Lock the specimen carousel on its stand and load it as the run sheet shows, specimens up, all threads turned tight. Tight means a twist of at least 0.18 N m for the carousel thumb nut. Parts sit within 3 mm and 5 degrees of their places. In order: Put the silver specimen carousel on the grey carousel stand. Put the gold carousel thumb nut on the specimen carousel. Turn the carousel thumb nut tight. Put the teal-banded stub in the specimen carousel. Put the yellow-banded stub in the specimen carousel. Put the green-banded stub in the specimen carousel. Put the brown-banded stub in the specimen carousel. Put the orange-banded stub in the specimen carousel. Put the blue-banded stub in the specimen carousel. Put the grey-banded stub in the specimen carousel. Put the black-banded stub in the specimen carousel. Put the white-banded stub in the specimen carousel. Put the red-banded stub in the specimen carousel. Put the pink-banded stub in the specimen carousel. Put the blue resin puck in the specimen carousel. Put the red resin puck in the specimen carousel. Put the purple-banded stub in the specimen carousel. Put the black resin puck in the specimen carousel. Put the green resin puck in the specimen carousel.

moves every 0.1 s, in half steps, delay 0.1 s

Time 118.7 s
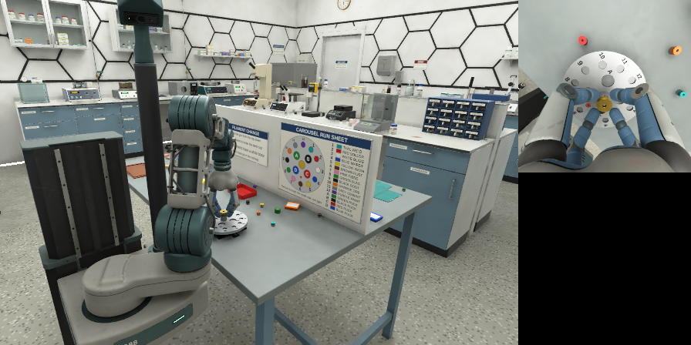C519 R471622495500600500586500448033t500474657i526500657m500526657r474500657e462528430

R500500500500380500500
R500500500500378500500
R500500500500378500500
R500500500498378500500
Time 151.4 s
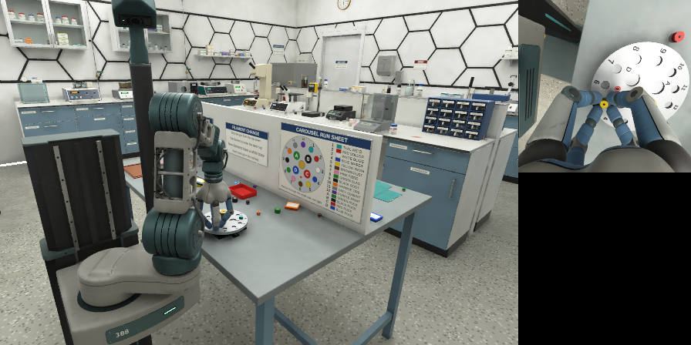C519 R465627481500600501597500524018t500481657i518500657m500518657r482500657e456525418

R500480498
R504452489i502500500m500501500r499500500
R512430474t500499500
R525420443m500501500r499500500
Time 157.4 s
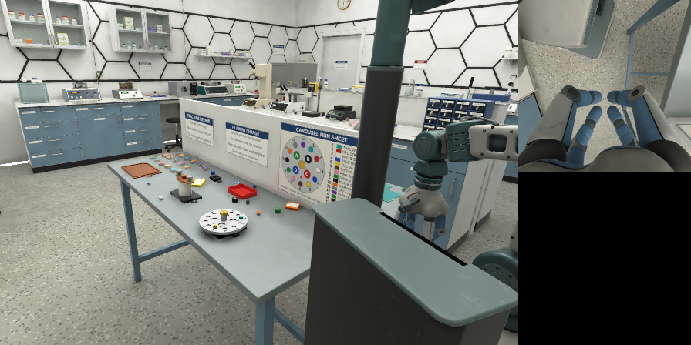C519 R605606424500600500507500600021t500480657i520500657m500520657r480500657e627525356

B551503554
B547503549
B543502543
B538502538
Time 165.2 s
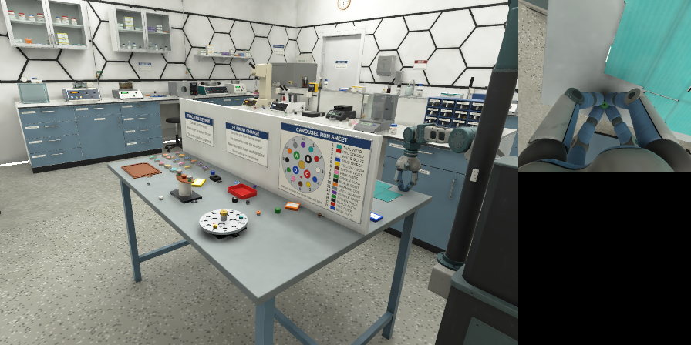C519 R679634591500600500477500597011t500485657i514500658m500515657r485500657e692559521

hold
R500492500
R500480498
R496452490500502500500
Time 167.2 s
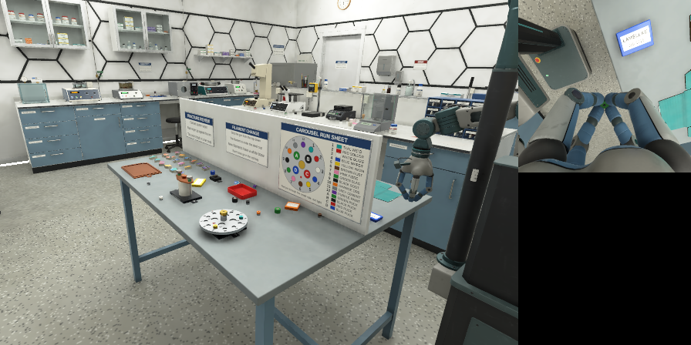C519 R645612510500600501546499589011t500485657i514500657m500515657r485500657e698523466

R447500375498530500500
R449502375498530500500
R449502375498532500500
R449500375498532500500
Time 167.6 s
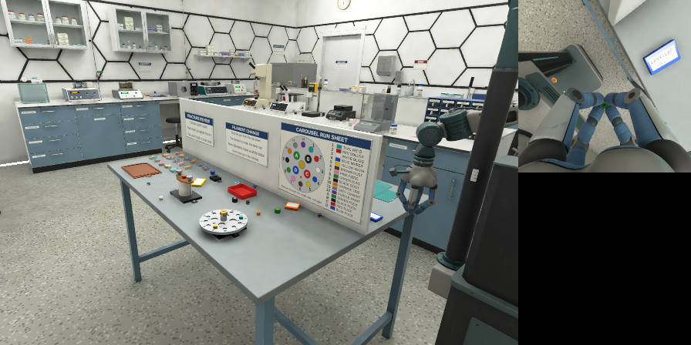C519 R635612487500600501563499578011t500485657i514500657m500515657r485500657e699523463

R449500377498530500500
R455500388498528500500
R462500405498524500500
R473500438498516500500
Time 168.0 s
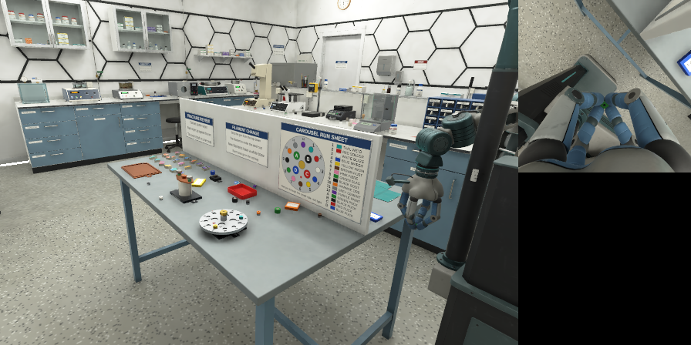C519 R623612458500600501580499559011t500485657i514500657m500515657r485500657e691524464

R484500466498508500500
hold
R499500496
hold
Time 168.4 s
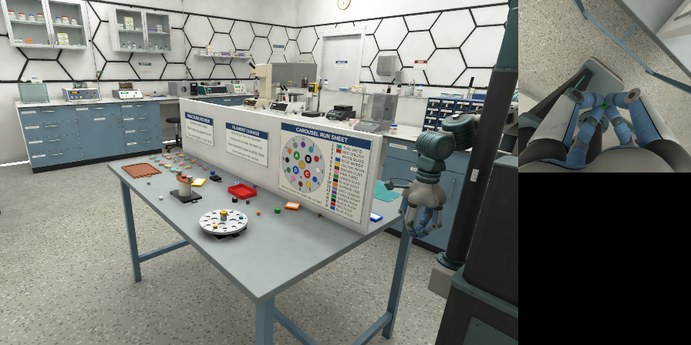C519 R620612449500600501585499553011t500485657i514500657m500515657r485500657e686523464

hold
hold
Ri492499496r509499495 B494500500
B485500500
B474500500
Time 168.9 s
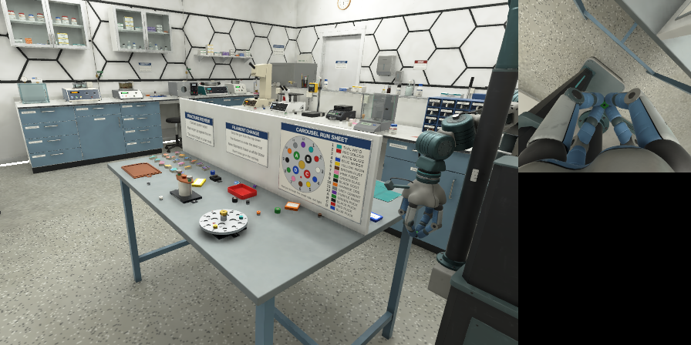C519 R619612449500600500585500553011t500485657i514500657m500515657r485500657e685523463

B464500500
B455500500
B448500500
B442500501
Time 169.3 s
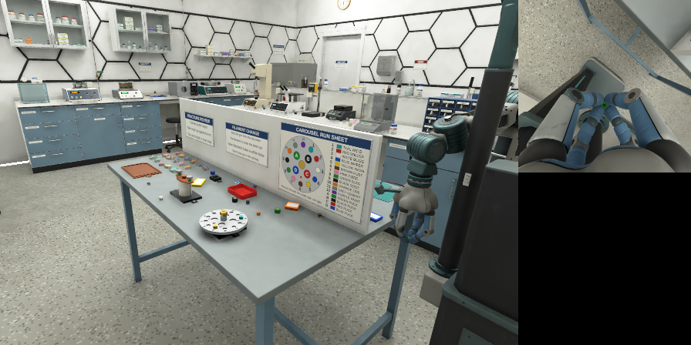C519 R607612439500600500585500553011t500485657i514500657m500515657r485500657e674523454

B437500501
B435500501
R500500500 B434500501
B435500501
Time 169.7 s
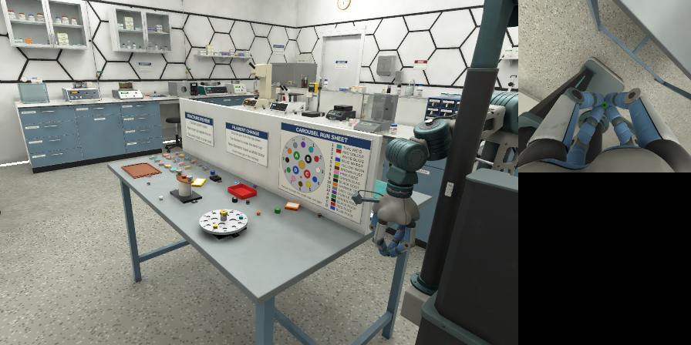C519 R586612422500600500585500553011t500485657i514500657m500515657r485500657e652523437

Ri492499496r508499496 B438500501
B442500500
B448500500
B456500500
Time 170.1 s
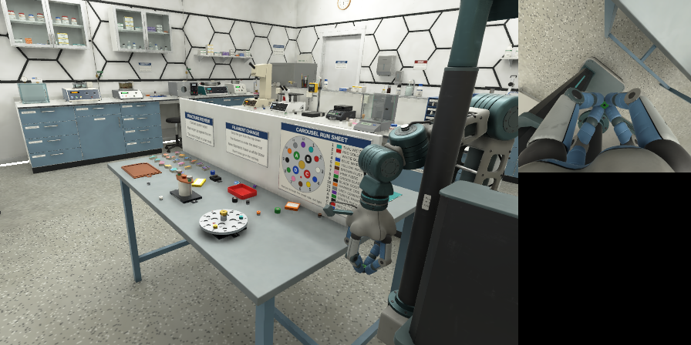C519 R564612405500600500584500554011t500485657i514500657m500515657r485500657e631523420

B466500501
B476500500
B486500500
B494500499
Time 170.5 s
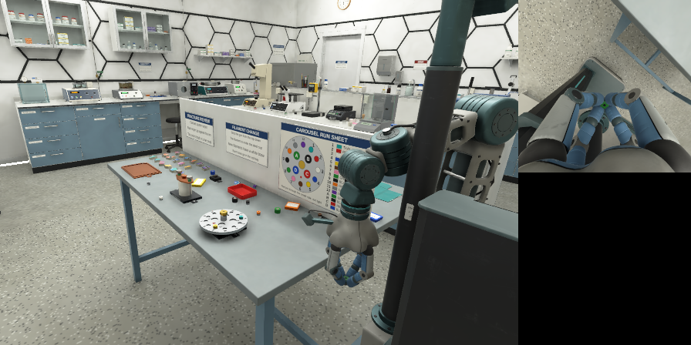C519 R552612395500600500584500554011t500485657i514500657m500515657r485500657e618523410

B496500495
Ri492499496r508499496 B491500489
Ri492499496r508499496 B484500481
Ri492499496r508499496 B478501474
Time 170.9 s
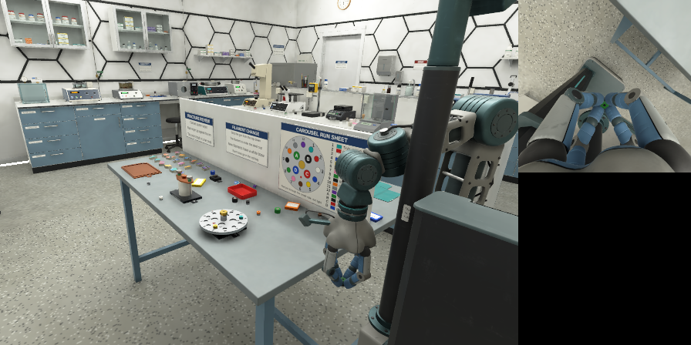C519 R550612394500600500585500552011t500485657i514500657m500515657r485500657e617523408

R500500500500502500500i492499496r508499496 B472501467
Ri492499496r508499496 B467501463
Ri492499496r508499496 B462501458
Ri492499496r508499496 B457502451
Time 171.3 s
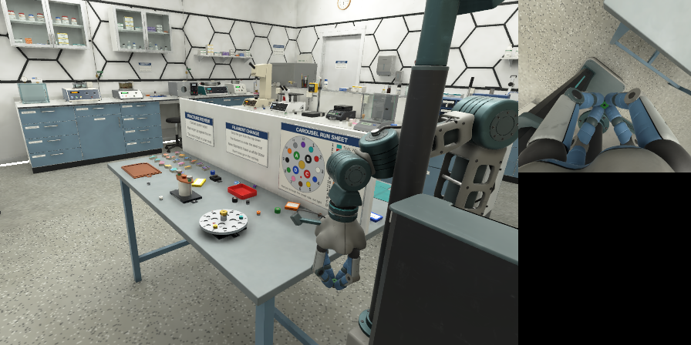C519 R544612393500600500590500543011t500485657i514500657m500515657r485500657e612523400

Ri492499496r508499496 B452503444
Ri492499496r508499496 B448503440
R500500500i492499496r508499496 B444503438
Ri492499496r508499496 B441504434
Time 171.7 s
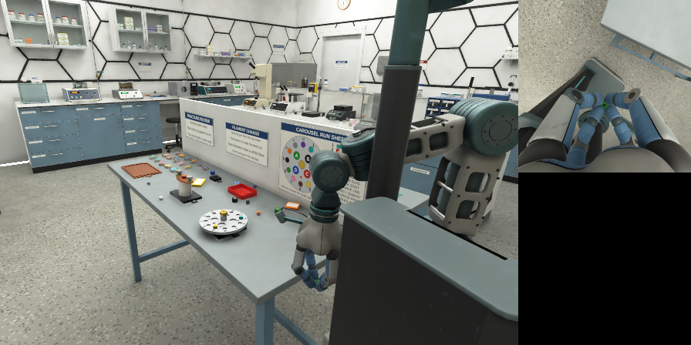C519 R534612392500600500596500528011t500485657i514500657m500515657r485500657e602523388

Ri492499496r508499496 B438504429
Ri492498496r508498496 B435505426
Ri492498496r508498496 B432505424
Ri492498496r508498496 B430505422
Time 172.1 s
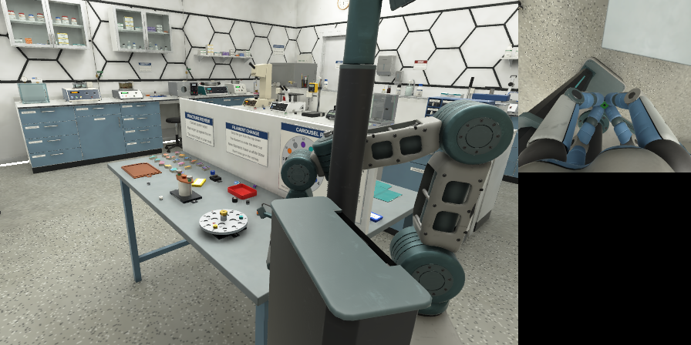C519 R520612393500600500600500506011t500485657i514500657m500515657r485500657e586523374

Ri492498496r508498496 B429505421
Ri492498496r508498496 B428506418
Ri492498496r508498496 B427506417
Ri492498496r508498496 B427506419
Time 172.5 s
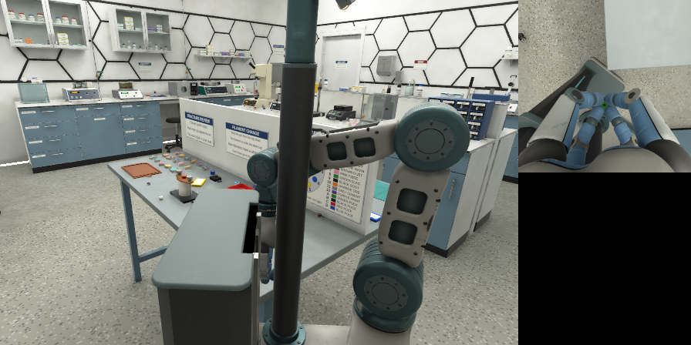C519 R507612397500600500599500485011t500485657i514500657m500515657r485500657e564523364

Ri492498496r508498496 B428506420
Ri492498496r508498496 B429506421
Ri492498496r508498496 B431506423
Ri492498496r508498496 B433506425
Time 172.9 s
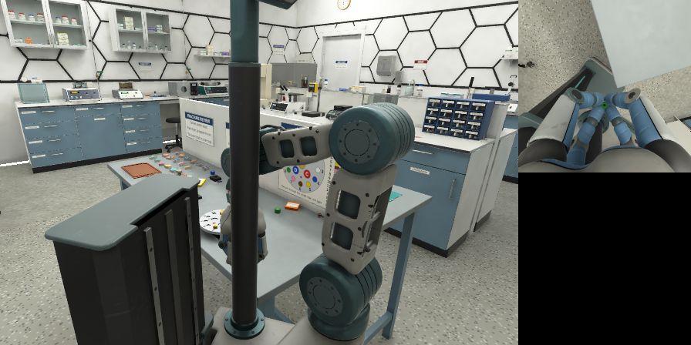C519 R491612407500600500590500457011t500485657i514500657m500515657r485500657e539523359

Ri492498496r508498496 B435505428
Ri492498496r508498496 B438505432
Ri492498496r508498496 B441505435
Ri492498496r508498496 B445504439
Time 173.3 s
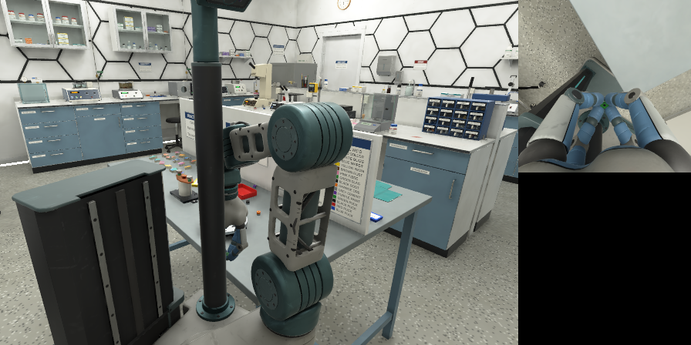C519 R482612417500600500580500440011t500485657i514500657m500515657r485500657e517523361

Ri492498496r508498496 B449504446
Ri492498496m500493496r508498496 B454503450
Ri492498496r508498496 B458503456
Rt500505497i492498496r508498496 B463502463
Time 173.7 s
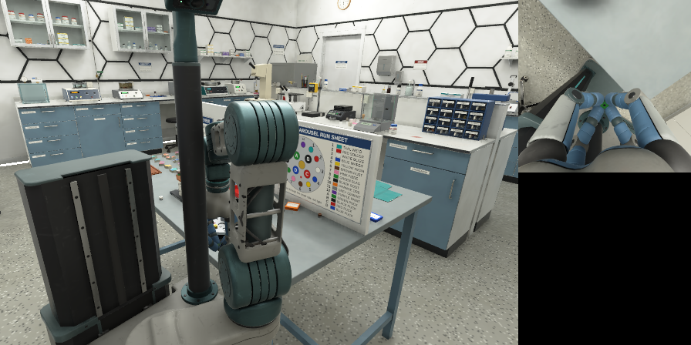C519 R475612429500600500565500424011t500485657i514500657m500515657r485500657e500523365

Ri492498496r508498496 B468502469
Ri492498496r508498496 B474502475
Ri492498496r508498496 B480501482
R500500500t500504498i492498496r508498496 B486501490
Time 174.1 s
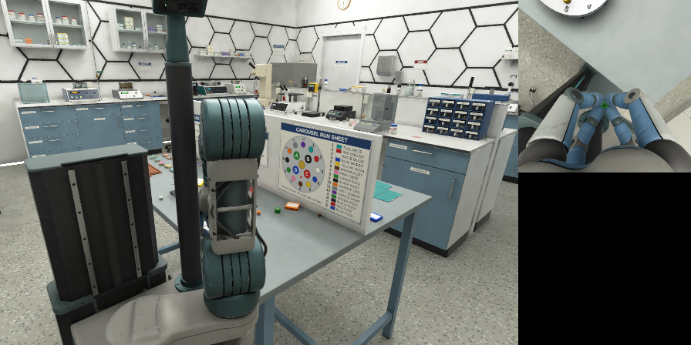C519 R473612436500600500555500417011t500485656i514500657m500515657r485500657e489523369

Ri492498496r508498496 B491501494
Ri492498496r508498496 B495501497
Ri492498496r508498496 B491501499
Ri492498496r508498496 B479501499
